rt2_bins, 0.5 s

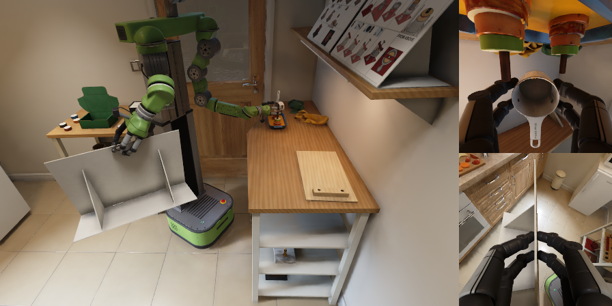R 363 -625 1236, -44 -53 -72, -87 45 20, 0, tips 18 -6 145, 18 8 146, -18 8 146, -18 -5 146. L 400 491 983, 43 90 -8, -90 43 1, 54, tips 19 35 146, 18 -35 146, -18 -36 146, -18 36 146. Base. Camera 1091 -955 1662, -52 66 -55, 81 59 -5

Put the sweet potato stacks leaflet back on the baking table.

0 128 128 128 128 128 128 255 128 128 128 128 128 128 128 128 128 128 128 128 146 118 142 66 156 141 175 128 128 128 128 128 128 128 128 128 128 128 128 128 128 128
